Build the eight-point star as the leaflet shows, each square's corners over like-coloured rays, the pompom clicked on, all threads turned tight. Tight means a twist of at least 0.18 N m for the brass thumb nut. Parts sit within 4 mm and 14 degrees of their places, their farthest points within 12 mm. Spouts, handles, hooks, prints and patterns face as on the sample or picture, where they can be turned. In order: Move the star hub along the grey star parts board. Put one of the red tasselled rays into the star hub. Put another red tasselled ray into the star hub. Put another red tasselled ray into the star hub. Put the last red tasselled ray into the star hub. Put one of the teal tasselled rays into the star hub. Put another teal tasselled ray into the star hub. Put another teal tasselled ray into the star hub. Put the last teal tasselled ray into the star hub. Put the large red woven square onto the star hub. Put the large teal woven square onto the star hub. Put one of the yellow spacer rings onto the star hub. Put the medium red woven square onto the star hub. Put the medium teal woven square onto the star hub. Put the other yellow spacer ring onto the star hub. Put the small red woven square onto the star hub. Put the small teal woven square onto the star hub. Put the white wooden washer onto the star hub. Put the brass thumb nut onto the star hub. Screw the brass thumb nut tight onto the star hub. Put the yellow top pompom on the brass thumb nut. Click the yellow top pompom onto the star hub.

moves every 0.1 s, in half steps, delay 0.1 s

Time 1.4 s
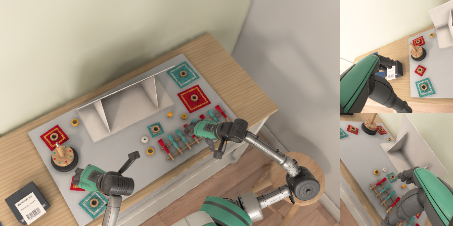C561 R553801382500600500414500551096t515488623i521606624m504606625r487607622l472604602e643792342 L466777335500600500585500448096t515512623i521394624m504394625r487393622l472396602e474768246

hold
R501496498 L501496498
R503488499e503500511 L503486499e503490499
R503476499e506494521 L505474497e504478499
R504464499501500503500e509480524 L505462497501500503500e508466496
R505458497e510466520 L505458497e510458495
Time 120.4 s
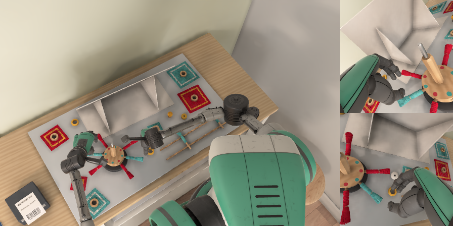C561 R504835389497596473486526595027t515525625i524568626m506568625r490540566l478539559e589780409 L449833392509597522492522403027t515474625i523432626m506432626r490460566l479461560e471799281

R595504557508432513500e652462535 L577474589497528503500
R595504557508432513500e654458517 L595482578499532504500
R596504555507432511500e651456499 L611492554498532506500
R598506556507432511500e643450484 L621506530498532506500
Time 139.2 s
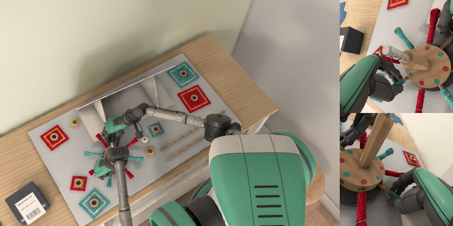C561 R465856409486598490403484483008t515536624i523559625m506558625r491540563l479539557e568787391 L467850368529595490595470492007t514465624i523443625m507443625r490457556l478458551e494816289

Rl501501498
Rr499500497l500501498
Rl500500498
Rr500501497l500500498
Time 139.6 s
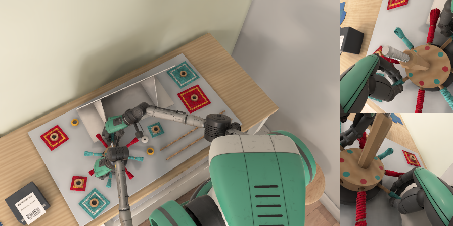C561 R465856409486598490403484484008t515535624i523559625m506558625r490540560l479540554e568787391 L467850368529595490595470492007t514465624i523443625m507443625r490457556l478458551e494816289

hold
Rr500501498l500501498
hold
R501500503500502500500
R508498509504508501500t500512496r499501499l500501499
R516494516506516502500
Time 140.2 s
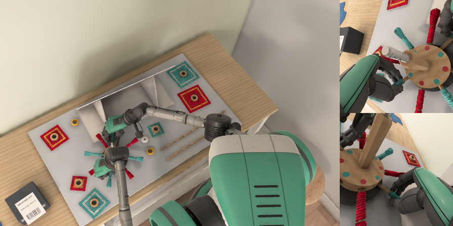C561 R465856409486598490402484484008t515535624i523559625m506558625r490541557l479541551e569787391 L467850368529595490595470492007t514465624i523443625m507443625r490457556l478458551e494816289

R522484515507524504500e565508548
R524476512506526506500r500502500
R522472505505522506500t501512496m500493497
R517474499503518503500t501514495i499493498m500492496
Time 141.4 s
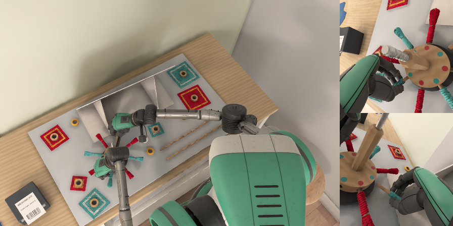C561 R471850411481598499402481506008t515535624i523559625m506558625r490543556l478542551e586789402 L467850368529595490595470492007t516465624i522444625m504444625r490457556l478458551e494816289

R499500489498498499500
R499500489
R499500489
R499500489
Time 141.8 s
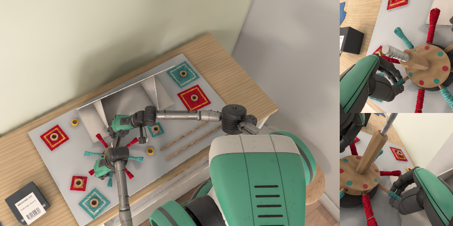C561 R471850408481598498402481505008t515535624i523559625m506558625r490543556l478542551e586789402 L467850368529595490595470492007t516465624i522444625m505444625r490457556l478458551e494816289

R500500492
Rt502513496
R499500496t502514496i499494498m499492497
Rt503516495i499493498
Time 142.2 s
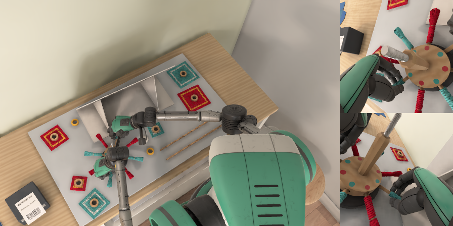C561 R471850408481598498402481505008t514535624i523559625m506558625r490543556l478542551e586789402 L467850368529595490595470492007t515465624i522444625m505444625r490457556l478458551e494816289

Ri499492497m500491496 Lt506463482m500516491
hold
Lm501517490
R500500494 Li497519491m504518489
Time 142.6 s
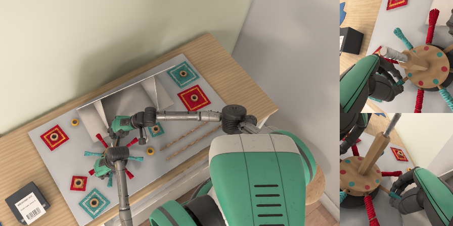C561 R471850408481598498402481505008t514535624i523559625m507558625r490543556l478542551e586789402 L467850368529595490595470492007t515466624i522444625m500445625r490457556l478458551e494816289

Lt506463481m502517490
R499500491 Lt504463481i494520490m498514492
Li489521489m497513493
R501498490
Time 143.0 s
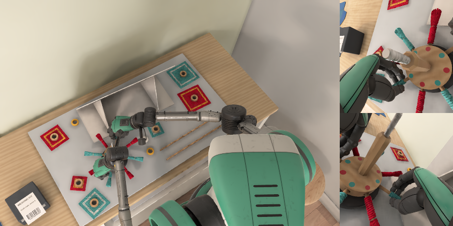C561 R471850407481598498402481505008t514535624i523558625m507558625r490543556l478542551e586789402 L467850368529595490595471493006t517466625i529446625m509444625r490457556l478458551e494815289

Lt505463481i493521489
Lt507463481i496520490m498516491
hold
hold
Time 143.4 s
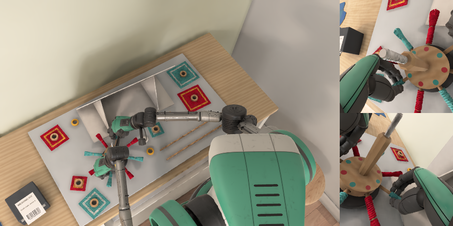C561 R471850407481598498402481505008t514535624i523558625m507558625r490543556l478542551e586789402 L467850368529595490595470492007t515465624i521444625m507444625r490457556l478458551e494816289

R499498496t504517494i499493498 Lt505468486i500516494m498513494
R499498497t503513496i499495498m499493497 Lt504472488i501513495m498510495
Rt501504499i500498499m500498499 Lt504475490i501512495m498509496
Rt500499500i500501500m500501500 Lt503477491
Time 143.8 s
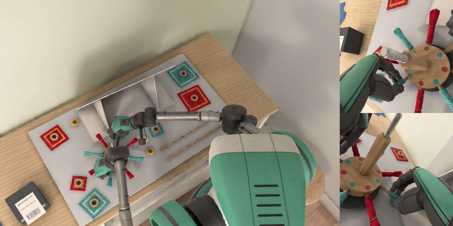C561 R471850407481598498402481505008t514535624i523559625m507558625r490543556l478542551e586789402 L467850368529595490595470492007t516465624i521444625m507443625r490457556l478458551e494816289

Rt500499500i500501500m500501500 Lt502478492i500512495m499509496
Rt500499500i500502500m500502500 Lt502479493i499511496
Rt500498500i500503500m500503500 Lt501480493m500508496
Rt500495500i500506500m500507500r500499501l500499501 Lt501480493
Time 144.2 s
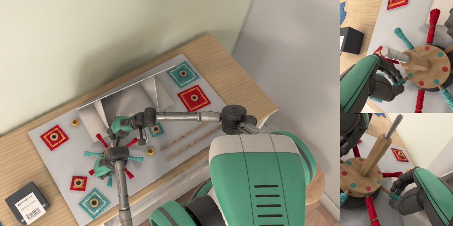C561 R471850407481598498402481505012t514532625i523560625m507559625r490543556l478542551e586789402 L467850368529595490595470492008t516466625i523444625m506443625r490457556l478458551e494816289

Rt501489500i500511501m500511500r500500503l501497503 Lt501481493i499510496m499507497
Rm500510500r500499504l500499504
Rr500499503l500499503
Ri500502500r500497504l500499505
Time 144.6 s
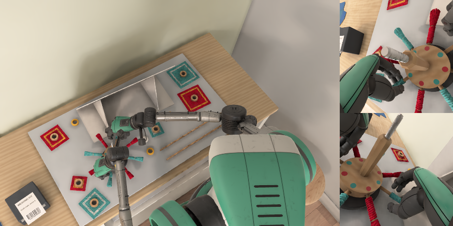C561 R471850407481598498402481505032t514523625i524570626m507570625r490543559l478540553e586789402 L467850368529595490595470492008t516466625i523444625m506443625r490457556l478458551e494816289

Rm499501500r500498504l501499504 Lt500481494
Rr500499505l501500504
Rr500500502
Rr500500502
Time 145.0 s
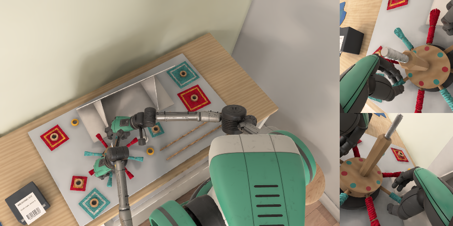C561 R471850407481598498402481505036t514521624i524572626m506572625r490540565l479539559e586789402 L467850368529595490595470492008t516466625i523444625m506443625r490457556l478458551e494816289

Rt501500500
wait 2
R501500503499500502500
R503502511496500505500
R505502523496500507500
R506502535493500510500
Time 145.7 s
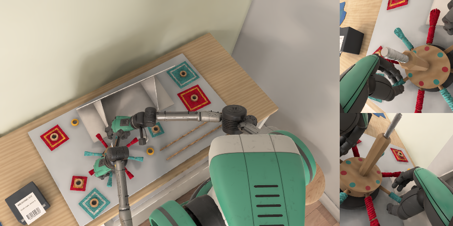C561 R471850408479598497402480505036t515521625i524572626m506572625r490540566l479539559e586790402 L467850368529595490595470492008t516466625i523444625m506443625r490457556l478458551e494816289

R505502544491498514500
R508504549491498516500
R508502549490498518500 Lt499481493i499509497
R506502548491498516500
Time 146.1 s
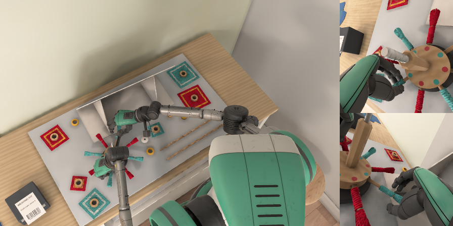C561 R472850416471595491404471506036t515521625i524572626m506572625r490540566l479539559e588790402 L467850368529595490595470492008t516466625i523444625m506443625r490457556l478458551e494816289

R507502544491498516500
R504502539491498514500
R505504531494500511500
R502502515498500506500
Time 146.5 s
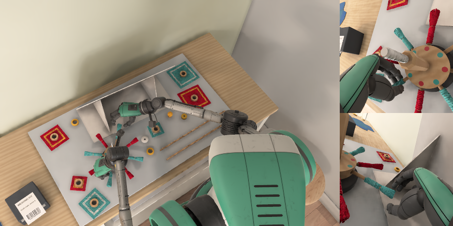C561 R473850425461591485408461507036t515521625i524572626m506572625r490540566l479539559e586793399 L467850368529595490595471492008t515466625i524443626m506443625r490457556l478458551e494816289

R503500505499500502500
hold
hold
R501498504
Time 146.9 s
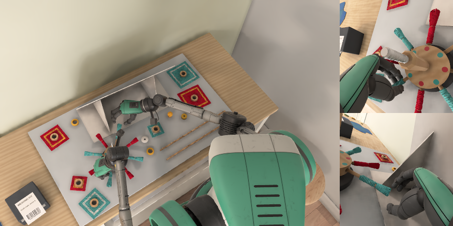C561 R473851428458589484409459508036t515521625i524572626m506572625r490540566l479539559e585794398 L467850368529595490595470492008t515466625i524443626m506443626r490457556l478458551e494816289

R503498509503502499500t500503500i500496500m500497500
Rt500506500i500494500m500495500
R503498503i500494500m500495500
R500498500t500505500i500494500m500495500
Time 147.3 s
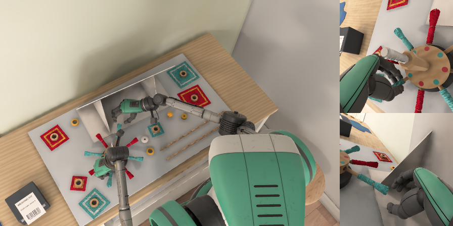C561 R473850429459590485409460508031t515524625i524569626m506570625r490540566l479539559e585793398 L467850368529595490595470492008t515466625i524443626m506443626r490457556l478458551e494816289

Rt500505500i500494500m500495500
Rt500505500i500494500m500495500
Rt500504500i500494500m500495500
Rt500505500i500494500m500495500
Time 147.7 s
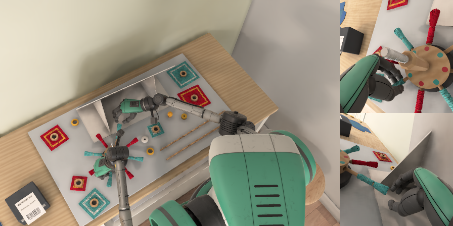C561 R473850429459590485409459508017t515530625i524561626m506563625r490540566l479539559e585793398 L467850368529595490595470492008t515466625i524443626m506443626r490457556l478458551e494816289

Rt500505500i500493500m500495500
Rt500505500i500493500m500495500
Rt499505500i500494499m500495500
Rt499505500m500495500
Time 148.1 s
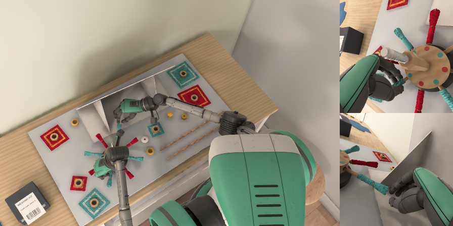C561 R473850429459590485409459508005t516536625i524554626m506557626r490540566l479539559e585793398 L467850368529595490595470492008t515466625i524443626m506443626r490457556l478458551e494816289

Rt500505500m500495500
Rt500503499i500499500m500498499
Rt501508497i499497499m500496498r500500499l500500499
Rt501514495i498493498m500494497r500500497l500500497
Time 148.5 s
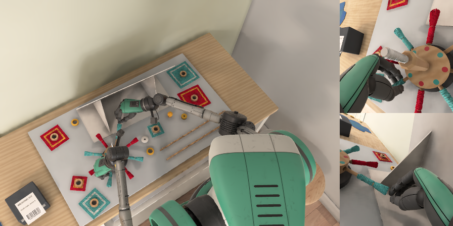C561 R473850429459590485409459508000t515541624i524550626m506552625r490540566l479539559e585793398 L467850368529595490595470492008t515466625i524443626m506443626r490457556l478458551e494816289

Ri498494497l501500497
Rt501503499i499498499m500499500r500500497l501501497
Rr500500497l501501498
Rt501503499l500501498
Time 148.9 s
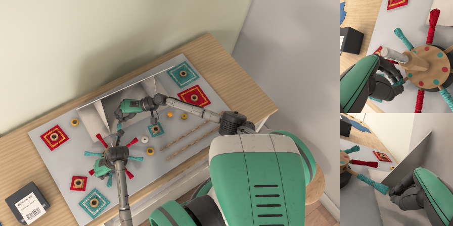C561 R473850429459590485409459508000t514541624i523548625m506551625r490540562l479540556e585793398 L467850368529595490595470492008t515466625i524443626m506443626r490457556l478458551e494816289

Rr500501498
Ri501501500
Rr500501500
Lt500479492i498512495m500509496
R501498498t501504498l500500501 Lt501475490i497514494m500511495
R499496496i500502500r500500501 Lt501474489
R498496493l500499501
R498498493 L501500503
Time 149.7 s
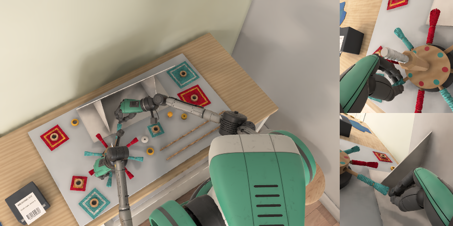C561 R473850429459590485409459508000t514541624i524548625m506551625r490541561l479541555e585793398 L467850368529595490595470492007t515465625i523444625m507443625r490457556l478458551e494816289

R499498491
R500498492t500504499r500500499 L501498504
R499500489l501500499
R500500487i501502500 L501498504
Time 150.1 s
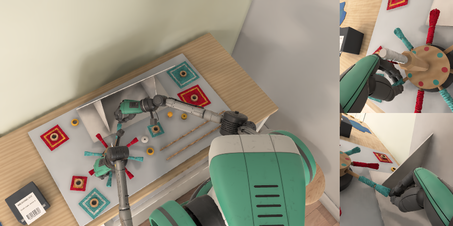C561 R473850428459590485409459508000t514540624i523548625m506550625r490541561l478540556e586794398 L467850368529595490595470493007t514465624i523443625m508443626r490457556l478458551e494815289

R498500485 L503500505
R497498482t501504499
R498500480 L503498505
R497498482
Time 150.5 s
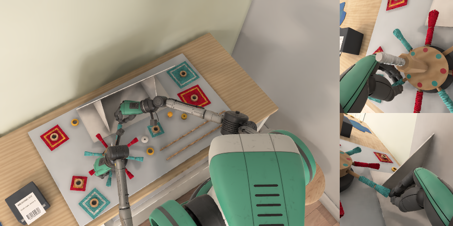C561 R473850426459590485409460509000t513540624i523546624m506550625r490541560l479540555e587794398 L467850369529595490595471493007t514465624i523443625m508442626r490457556l478458551e494815290

R498498485i502504501 L503498505
R498498487 Lt504474489m498512494
R499500489
hold
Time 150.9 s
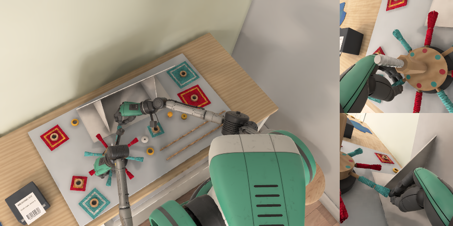C561 R473850425459590485409459509000t514540624i523547624m506550625r490541560l479540555e588795399 L467850369529595490595471493007t513465624i523443625m508442626r490457556l478458551e494815290

hold
hold
R497500491 Lt505472488m498513493
R497500489t500503499 L501498504i498514494
R497500484e503496505 L500498506
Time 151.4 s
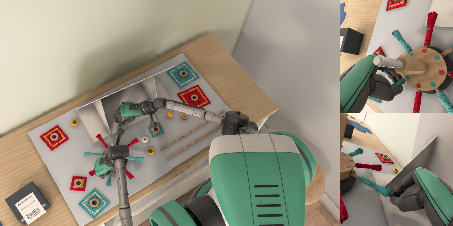C561 R473850424459590485409459509000t514540624i523547624m506550625r490541560l479540555e588795398 L467850369529595490595470493007t513465624i523443625m507443626r490457556l478458551e494815290

R497498482 L502498507
R497498482 L502498507
R497500482 L502498507
R498500480 L502498507
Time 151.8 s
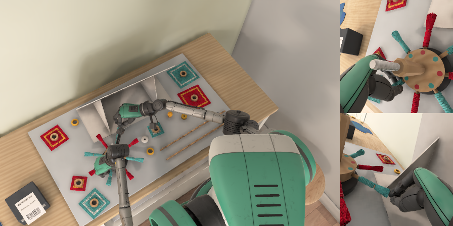C561 R473850422459590485409460508000t513540624i523546624m506550625r490541560l479540555e589794399 L467850370529595490595470493007t513465624i523444625m506443625r490457556l478458551e494815291

R498498480 L501498509
R497500482 Lt507472487m499514493
R497500484 L503498509
hold
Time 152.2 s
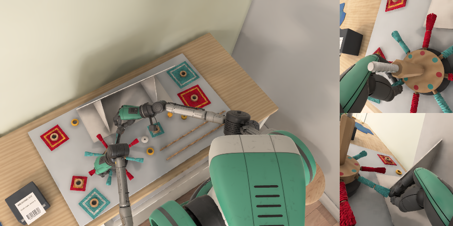C561 R472850420459590485409460509000t513540624i523546624m506550625r490541560l479540555e590794399 L467850371529595490595470493007t513465624i523444625m506443625r490457556l478458551e494815292

Rt500503498i502505501
Ri502505501 L502498507
Ri502505501
Ri502505501 Lt506478492i499511496m499510495
R498500493i502505501 L501498503t502492498i500504499m500504499
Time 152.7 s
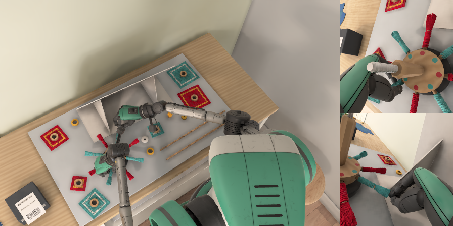C561 R472850420459590486409459509000t513539623i523546624m506550625r490541560l479540555e590795399 L467850371529595490595471493007t513465624i523444625m506443625r490457556l478458551e494815292

R499498497i502505501 L501498498t500501500i500499500m500499500
R501496503i502505501 Lt500501500i499499500m500499500
R507492504i502507502 L499496497t500501500i499498500m500498500
R517484505t500498500i502509502m500504500r500500501l500500501 L499484496t500501500i499498500m500498500
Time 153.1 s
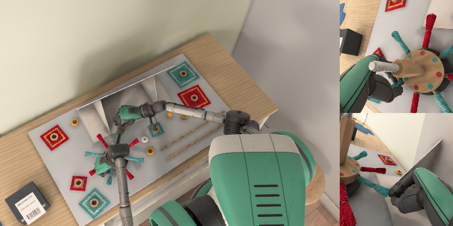C561 R472850420459590485409460508000t513540623i524547625m506550625r490541560l479540555e590795399 L467850371529595490595470492011t512468624i523442626m506441626r490457556l478458551e494815291

R525478506t500490501i503515502m500512501r499500503l500500502 L500468494t501505500i500494500m500494500r500501501l500501501
R536468505t499484501i501516500m500516500r499500504l500498503 L499448483t502507500i501492500m500492500r500500503
R545460504499504497500t500487501i500516500m500513500l500499503 L494436471i501493500r500501504l500501504
R555458505494512492500i499510499m500507500r500500502 L487436475503500503500r500503504l500501504
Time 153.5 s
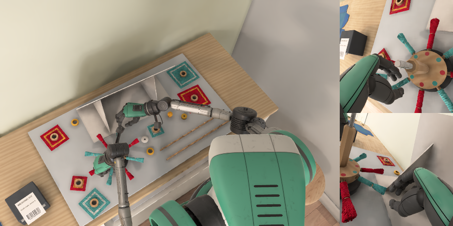C561 R478845421459590485409460508019t513528624i525562626m506563625r490541564l479538557e596794403 L467842368529595491595471492024t513473624i523435626m506434626r490458558l478459552e493815291

R561462507490522484500t501498500r500500502 L477442493509502505500t501501500m500499499r500502506l501501506
R560472508486530477500i499501499l500501501 L459452529516502509500t501500500
R555478511483536474500 L443460560522504515500l501501504
R552482514482538471500t501500500i500499500 L432472583528504519500r500500502l500500502
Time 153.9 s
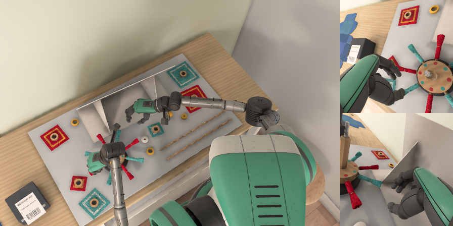C561 R491838422467593484407472525029t514525624i524569625m506567625r490541566l478539559e610787410 L461831370524597498596476489027t515475624i523433626m506432625r490460564l479461558e490814291

R550482516484538472500t501501500i500499500 L427486592531504522500l500500501e481486528
R546484512485536474500l501500500 L431506587531504520500e488490519
R539486510488530479500 L441524574529504520500e495496509
R527490506492520485500 L459528552522502515500
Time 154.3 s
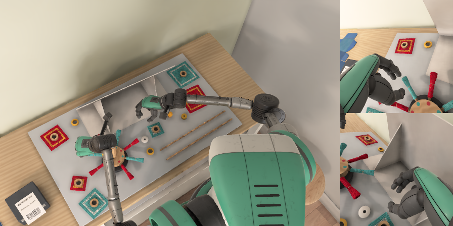C561 R501835425480596480414493551028t515525624i524568625m506567625r490541566l479539559e616784412 L446830388511598517598492483027t515474624i523433626m506432625r490460566l479461559e486811297

R517494505495512490500 L475524534515502511500
L488512517
R503498499499502497500
R501500498 L500500500
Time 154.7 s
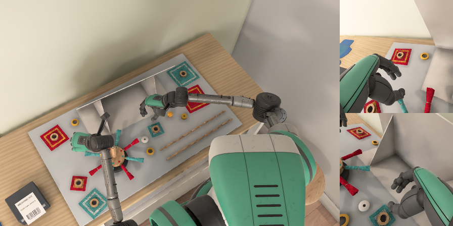C561 R504834426484596478418500557027t515525624i524568625m506567625r490541566l479539559e617783413 L441833395505596526598500481027t515474624i523433626m506432625r490460566l479461559e486811298

hold
hold
Le471484487
Le441464475
Le427452473
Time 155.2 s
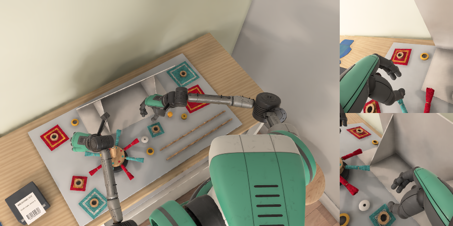C561 R505834425485596478418500557027t515525624i524568625m506567625r490541566l479539559e617783413 L441834395505596526598500481027t515474624i523433626m506432625r490460566l479461559e485810297

Le432448477
Le436444482
Le442440486
L498498499e446438491
